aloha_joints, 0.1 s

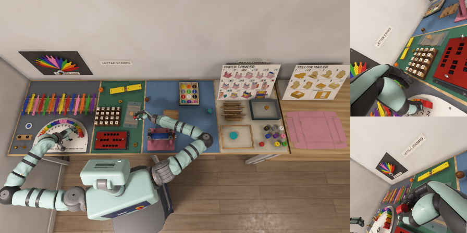R joints 36 82 -39 123 138 -8 46, 482 -152 224, 0 100 -3, 95 -1 -31, 12, tips 13 24 105, 20 50 105, 5 48 105. L joints 82 93 -71 117 112 -54 18, 491 270 197, 0 0 -100, -77 64 0, 38, tips 13 -14 104, 20 -64 105, 5 -64 105. Torso joints 218. Base. Camera -41 -252 1420, 35 -12 -93, -31 -95 0
[1.436, 1.625, -1.236, 2.047, 1.950, -0.944, 0.322, 0.47, 0.013, -0.014, 0.104, 0.020, -0.064, 0.105, 0.005, -0.064, 0.105, 0.633, 1.427, -0.687, 2.139, 2.408, -0.132, 0.799, 0.15, 0.013, 0.024, 0.105, 0.020, 0.050, 0.105, 0.005, 0.048, 0.105, 0.218, 0.000, 0.000, 0.000]

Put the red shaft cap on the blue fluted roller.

[1.428, 1.626, -1.237, 2.035, 1.961, -0.937, 0.300, 0.47, 0.013, -0.014, 0.104, 0.020, -0.064, 0.105, 0.005, -0.064, 0.105, 0.663, 1.427, -0.720, 2.138, 2.399, -0.120, 0.805, 0.00, 0.014, 0.034, 0.102, 0.019, 0.043, 0.103, 0.005, 0.046, 0.104, 0.218, -0.031, -0.043, -0.092]
